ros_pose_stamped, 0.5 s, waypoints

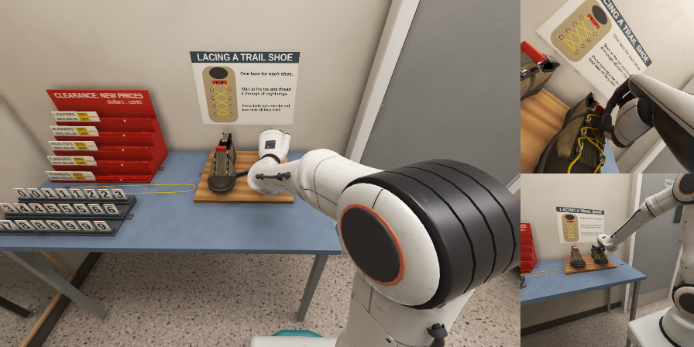R 736 121 125, 68 -20 -71, 72 1 69, 0, tips 25 57 154, 28 75 156, 9 64 89, -15 61 80, -31 60 72. Base. Camera 27 158 587, 78 1 -63, 2 -100 0
pose: {position: {x: 0.7362, y: 0.1205, z: 0.1250}, orientation: {x: 0.676, y: 0.629, z: 0.195, w: 0.330}}
gripper: {position: 0.0000}
thumb: {thumb_x: 0.0250, thumb_y: 0.0575, thumb_z: 0.1544}
index: {index_x: 0.0275, index_y: 0.0750, index_z: 0.1563}
middle: {middle_x: 0.0094, middle_y: 0.0643, middle_z: 0.0886}
ring: {ring_x: -0.0148, ring_y: 0.0609, ring_z: 0.0797}
little: {little_x: -0.0314, little_y: 0.0595, little_z: 0.0722}
base: {forward: 0.0000, left: 0.0000, turn_left: 0.000}

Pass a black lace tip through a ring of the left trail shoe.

pose: {position: {x: 0.7391, y: 0.1259, z: 0.1233}, orientation: {x: 0.677, y: 0.629, z: 0.194, w: 0.330}}
thumb: {thumb_x: 0.0276, thumb_y: 0.0756, thumb_z: 0.1441}
index: {index_x: 0.0300, index_y: 0.0571, index_z: 0.1447}
middle: {middle_x: 0.0094, middle_y: 0.0636, middle_z: 0.0889}
ring: {ring_x: -0.0151, ring_y: 0.0614, ring_z: 0.0794}
little: {little_x: -0.0307, little_y: 0.0595, little_z: 0.0723}
